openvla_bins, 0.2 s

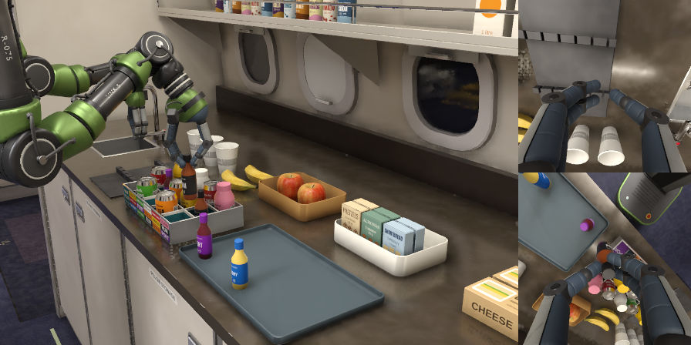R -152 -28 1220, 0 95 32, -99 -6 16, 7, tips 0 -11 145, 12 12 147, -12 14 147. L -382 -124 1768, 1 95 32, -52 -27 81, 12, tips 0 15 145, 12 -14 147, -12 -14 146. Base. Camera 579, -1 -95 -32

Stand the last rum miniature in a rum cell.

108 117 159 129 125 127 0 128 128 128 128 128 128 128 128 128 128 128 128 128 128 128 24 128 128 128 128 128 128 128 128 128 128 128 128
